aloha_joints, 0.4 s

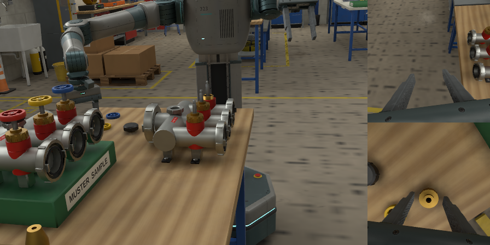R joints 80 56 -91 76 -93 80 -13, 660 -489 21, 0 0 -100, 55 -84 0, 72. L joints 121 58 -103 133 74 -79 -102, 584 277 312, 61 1 -79, 3 -100 0, 70. Torso joints 691. Base. Camera 1989 -26 513, -94 -8 -33, -6 100 -6
[2.118, 1.011, -1.805, 2.315, 1.292, -1.385, -1.781, 0.54, 1.405, 0.970, -1.584, 1.322, -1.625, 1.402, -0.221, 0.56, 0.691, 0.000, 0.000, 0.000]

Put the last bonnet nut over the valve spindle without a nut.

[2.118, 1.012, -1.805, 2.316, 1.292, -1.386, -1.781, 0.54, 1.395, 0.967, -1.585, 1.318, -1.628, 1.391, -0.222, 0.56, 0.691, 0.000, 0.000, 0.000]
